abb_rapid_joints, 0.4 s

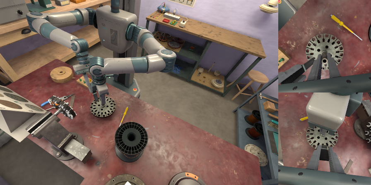R joints 99 4 -93 96 -97 63 -152, 586 207 126, 24 42 -88, 92 -39 6, 25. L joints 105 48 -101 101 -81 88 -162, 610 291 101, 0 0 -100, 55 83 0, 18. Torso joints 543. Base. Camera 961 637 747, -62 -22 -75, -46 88 13
T_ROB_R: MoveAbsJ [99.4,4.3,-92.6,95.9,-97.2,62.9,-152.2], vmax, fine, tool0;
T_ROB_R: g_MoveTo 25.2;
T_ROB_L: MoveAbsJ [104.6,47.7,-101.2,100.9,-80.6,87.9,-161.6], vmax, fine, tool0;
T_ROB_L: g_MoveTo 18.3;
Set_torso [542.6];
Set_base [0.0,0.0,0.0];

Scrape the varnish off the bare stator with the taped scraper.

T_ROB_R: MoveAbsJ [98.0,4.2,-90.1,88.2,-87.1,66.4,-160.7], vmax, fine, tool0;
T_ROB_R: g_MoveTo 15.8;
T_ROB_L: MoveAbsJ [104.5,47.8,-101.2,100.8,-80.6,87.9,-161.9], vmax, fine, tool0;
T_ROB_L: g_MoveTo 0.0;
Set_base [0.0,0.1,0.0];
